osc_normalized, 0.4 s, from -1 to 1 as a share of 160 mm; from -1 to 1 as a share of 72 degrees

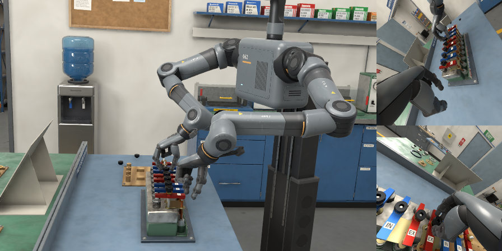R 467 -33 181, 1 0 -100, 83 -55 1, 23, tips 16 27 123, 25 67 125, 6 67 124, -13 42 57. L 539 300 217, 17 4 -98, -25 97 0, 13, tips 16 -26 123, 25 -67 125, 6 -43 74, -13 -40 67. Base. Camera 1129 1417 719, -44 -87 -23, -89 45 5

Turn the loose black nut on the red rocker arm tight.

[-0.005, -0.011, 0.002, -0.003, 0.001, 0.574, 0.54, 0.000, 0.000, 0.000, 0.000, 0.000, 0.000, 0.000, 0.000, 0.000, -0.001, 0.000, 0.007, 0.000, 0.000, 0.000, 0.000, 0.000, 0.000, 0.73, 0.000, 0.000, 0.000, 0.000, 0.000, 0.000, 0.000, 0.000, 0.000, 0.000, 0.000, 0.000, 0.000, 0.000, 0.000]
